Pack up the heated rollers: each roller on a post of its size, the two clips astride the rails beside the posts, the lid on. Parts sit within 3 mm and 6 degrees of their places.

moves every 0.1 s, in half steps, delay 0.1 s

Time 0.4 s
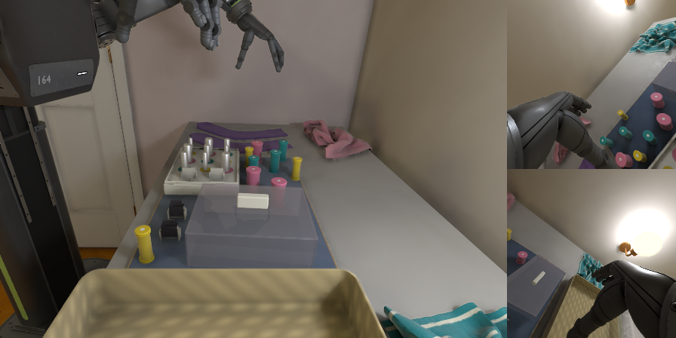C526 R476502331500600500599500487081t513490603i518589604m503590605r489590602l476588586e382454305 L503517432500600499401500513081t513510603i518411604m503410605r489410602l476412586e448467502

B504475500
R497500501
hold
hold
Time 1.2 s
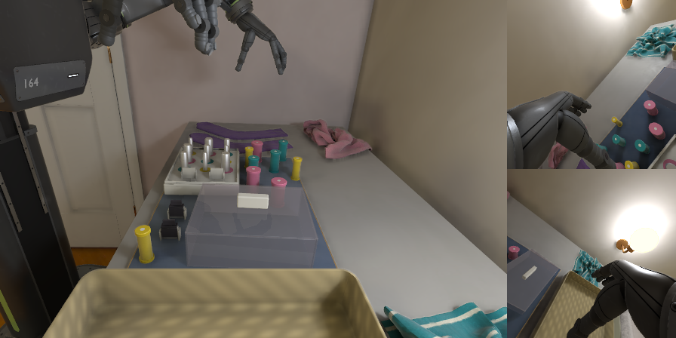C526 R477502321500600500599500487081t513490603i518589604m503590605r489590602l476588586e383454296 L504518421500600500401500513081t513510603i518411604m503410605r489410602l476412586e448468493

hold
hold
hold
hold
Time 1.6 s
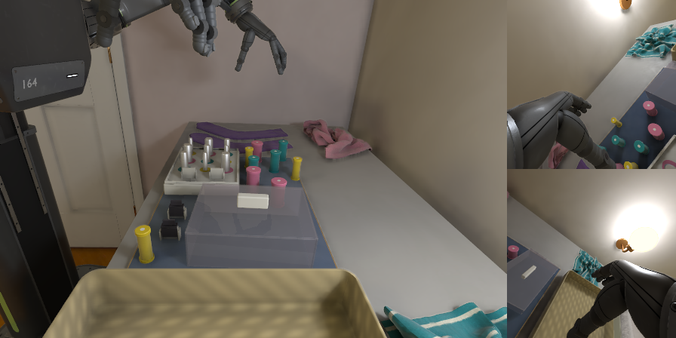C526 R476502320500600500599500487081t513490603i518589604m503590605r489590602l476588586e383454296 L503518421500600500401500513081t513510603i518411604m503410605r489410602l476412586e448468493

hold
hold
Lr500503501
Li501500500m501500500r500520500l501510505
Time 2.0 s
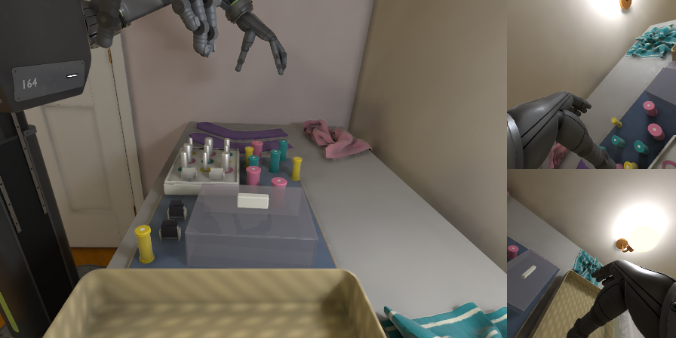C526 R476502320500600500599500487081t513490603i518589604m503590605r489590602l476588586e383454296 L504518420500600500401500513081t513510603i518411604m503410605r489410602l476412586e448468493

Li502500500r501549484l504536503
Lm502500500r502550462l506553484
Lr502531458l504541461
Ll502517464
